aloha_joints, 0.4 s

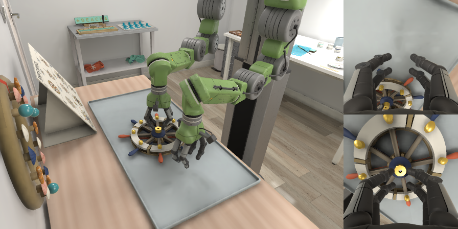R joints -32 6 75 20 136 126 -158, 503 66 62, 1 0 -100, 82 -57 0, 25, tips 19 -21 147, 18 21 147, -18 20 147, -18 -20 147. L joints 13 -10 78 42 125 142 -54, 512 301 72, 0 0 -100, 97 26 0, 40, tips 19 28 147, 18 -28 147, -18 -28 146, -18 28 146. Torso joints 662. Base. Camera 877 795 630, -43 -73 -54, -87 50 3
[0.235, -0.167, 1.361, 0.728, 2.180, 2.475, -0.940, 0.31, 0.019, 0.028, 0.147, 0.018, -0.028, 0.147, -0.018, -0.028, 0.146, -0.018, 0.028, 0.146, -0.560, 0.102, 1.318, 0.345, 2.366, 2.192, -2.753, 0.20, 0.019, -0.021, 0.147, 0.018, 0.021, 0.147, -0.018, 0.020, 0.147, -0.018, -0.020, 0.147, 0.662, 0.000, 0.000, 0.000]

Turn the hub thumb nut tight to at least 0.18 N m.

[0.235, -0.166, 1.360, 0.727, 2.180, 2.474, -0.940, 0.32, 0.018, 0.028, 0.147, 0.018, -0.028, 0.147, -0.018, -0.028, 0.147, -0.018, 0.028, 0.147, -0.559, 0.101, 1.318, 0.347, 2.367, 2.192, -2.752, 0.17, 0.019, -0.019, 0.147, 0.018, 0.019, 0.146, -0.018, 0.012, 0.147, -0.018, -0.012, 0.147, 0.662, 0.000, 0.000, 0.000]
